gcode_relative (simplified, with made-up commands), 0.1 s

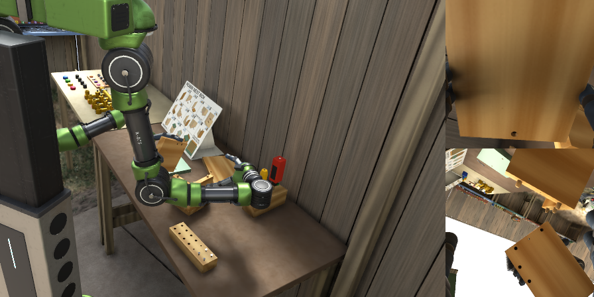R 395 -401 1059, 31 87 -38, -86 8 -50, 126, tips 0 -75 145, 12 74 147, -12 74 146. L 341 -215 1100, -15 -98 -16, -47 21 -86, 119, tips 0 68 146, 12 -68 147, -12 -68 147. Base. Camera -684 -748 1781, 83 27 -48, 36 -93 11

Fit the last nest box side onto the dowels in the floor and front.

T1 G91 G1 X0.0 Y0.0 Z0.0 A0.0 B0.0 C0.0 S126.0
T2 G91 G1 X3.0 Y1.1 Z-2.7 A1.0 B-5.4 C-2.6 S104.7
